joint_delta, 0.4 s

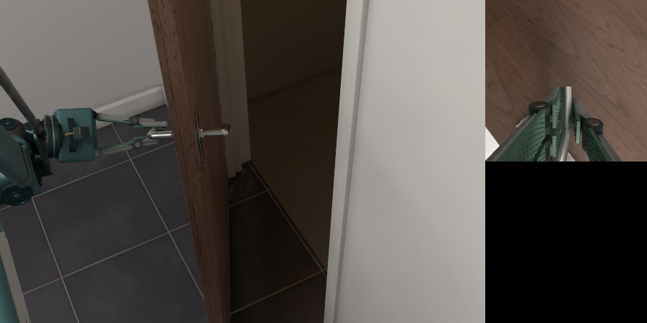R joints -37 51 148 -74 92 -45, 878 279 968, 56 -78 -27, 69 26 67, 16. Torso joints 192. Camera -19 -280 2034, 61 25 -75, 32 -95 -5

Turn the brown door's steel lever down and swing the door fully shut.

R520487519507462473484
